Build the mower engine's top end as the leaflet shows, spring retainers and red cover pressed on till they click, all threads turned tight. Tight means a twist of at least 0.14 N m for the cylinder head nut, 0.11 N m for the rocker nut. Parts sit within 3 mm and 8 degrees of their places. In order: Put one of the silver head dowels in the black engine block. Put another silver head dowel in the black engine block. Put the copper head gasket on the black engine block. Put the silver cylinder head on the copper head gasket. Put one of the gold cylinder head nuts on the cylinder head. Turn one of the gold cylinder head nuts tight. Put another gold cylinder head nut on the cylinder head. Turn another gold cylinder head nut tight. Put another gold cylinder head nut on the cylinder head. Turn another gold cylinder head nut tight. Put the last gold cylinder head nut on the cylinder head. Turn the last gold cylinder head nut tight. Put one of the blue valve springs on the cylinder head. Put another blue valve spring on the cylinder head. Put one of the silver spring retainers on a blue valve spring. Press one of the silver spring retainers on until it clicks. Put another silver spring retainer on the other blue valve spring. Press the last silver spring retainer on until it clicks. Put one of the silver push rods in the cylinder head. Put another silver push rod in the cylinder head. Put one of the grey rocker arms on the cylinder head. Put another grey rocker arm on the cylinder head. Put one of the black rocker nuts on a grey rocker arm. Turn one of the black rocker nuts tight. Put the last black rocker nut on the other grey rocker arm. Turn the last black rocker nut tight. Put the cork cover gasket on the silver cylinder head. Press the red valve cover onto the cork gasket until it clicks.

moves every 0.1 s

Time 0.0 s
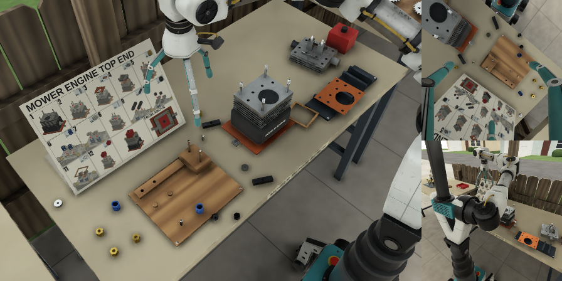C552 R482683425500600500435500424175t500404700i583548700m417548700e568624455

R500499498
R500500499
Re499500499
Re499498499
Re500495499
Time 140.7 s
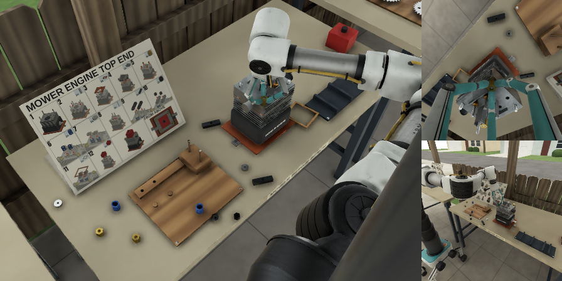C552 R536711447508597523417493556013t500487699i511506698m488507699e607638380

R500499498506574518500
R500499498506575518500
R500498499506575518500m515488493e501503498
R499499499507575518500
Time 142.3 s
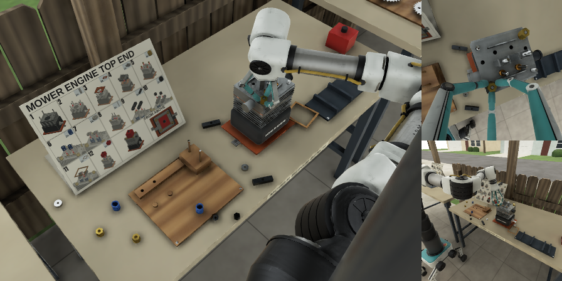C552 R536711447507597524599495490019t500485699i514507700m486508699e607639379

Rt500495500i505503500m496502500
Ri504503500m496502500
Rt500496500
hold
hold
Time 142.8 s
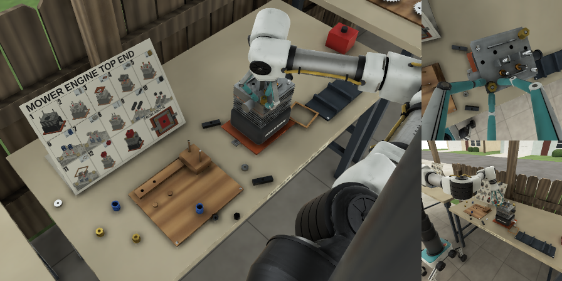C552 R536711447507597524599495490029t500479699i518510700m482510699e607639379

R500495498503500499500
R500492497505500499500
hold
R499494497503500499500
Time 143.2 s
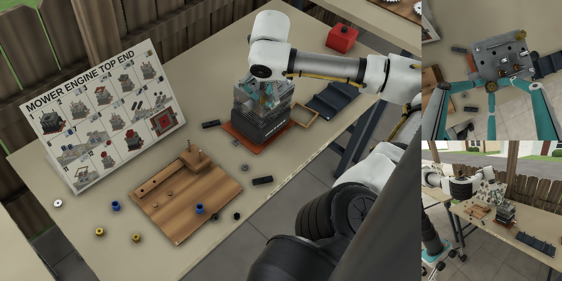C552 R536709447508596527599495490029t500479699i518510700m482510699e608639379

hold
R499498499
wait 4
R500499499
hold
hold
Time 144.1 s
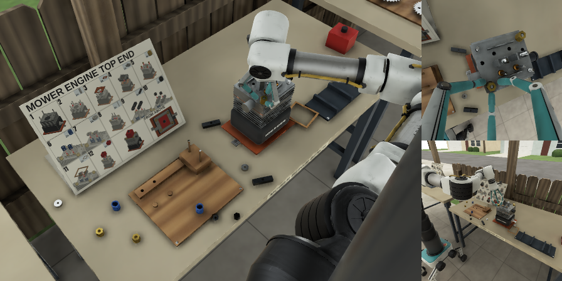C552 R536709447509596528599494490029t500479699i518510700m482510699e608639379

R501499498498478494500e501504498
R501499498496457487500
R500499498494438482500
R500499499494431480500
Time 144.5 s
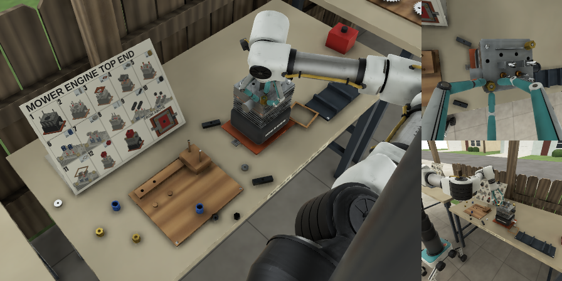C552 R536709447509596528596485523029t500479699i518511700m482510699e608639379

R500499499493428479500
R500498499493427479500e500502499
R500498498493426479500
R500498498493426479500
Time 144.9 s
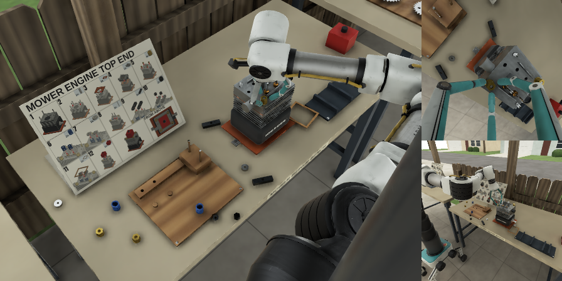C552 R536709448509596528547472584029t500479699i518511700m482510699e608639379

R500499498493426479500
R500499498494426479500
R500499498494426479500
R500498498494426479500
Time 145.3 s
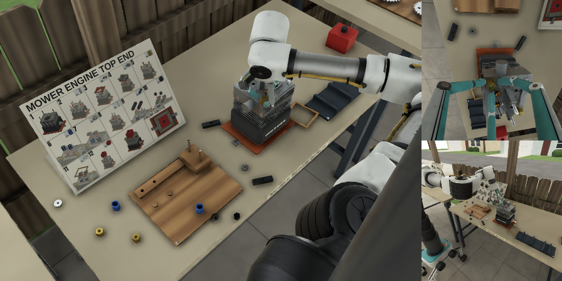C552 R536709447508596528467476591029t500479699i518511700m482510699e608638379

R500498498493427478500e499500500
R500498498493427478500
R499498499493427478500
R500499499493426479500
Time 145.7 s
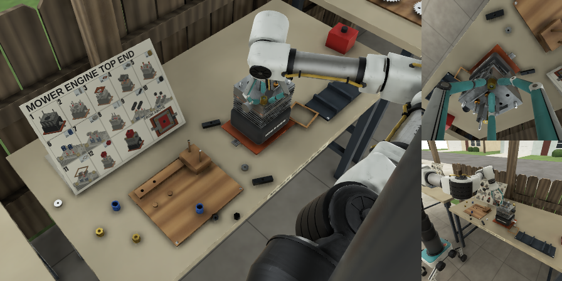C552 R536709447509596528409496541029t500479699i518511700m482510699e608638379

R500499499494426479500
R500499498494426479500e500501499
R500498498494426479500
R500498498493427478500
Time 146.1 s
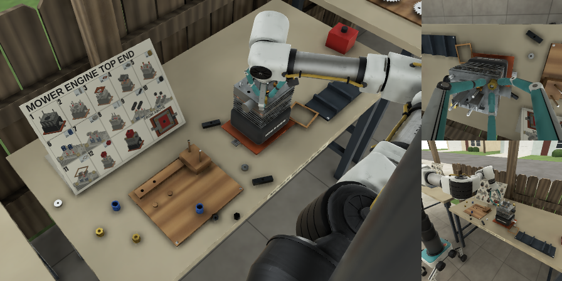C552 R536709447508596528408518464029t500479699i518511700m482510699e608638379

R500498498493427478500
R500499499493427478500
R500499499494426479500e501501498
R500499499494426479500
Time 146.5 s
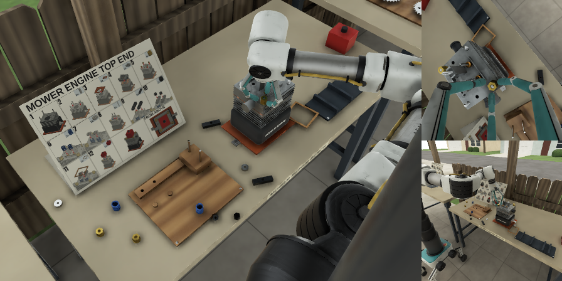C552 R536709447509596527466529410029t500479699i518511700m482510699e608637379

R500502498494426479500
R500504498493430480500t500502501i497498500m501499501
R500504499493448486500t500507501i495497500m506497501
R500502500493469493500t500504500m504498500
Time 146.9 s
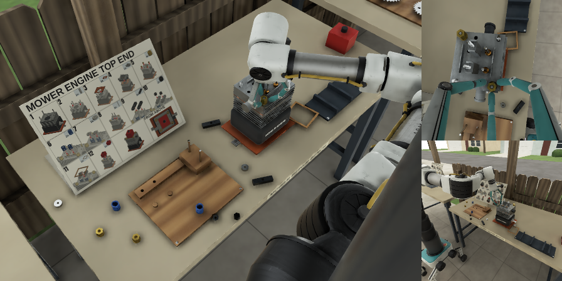C552 R536711447509596527541521411024t500482700i516509700m484509700e608637379

Rt500506500i495497500m505497500
Rt500502499i498499499m504499499
Rt500506498i493496497m509496497
R501499499t500510496i488493495m515493494
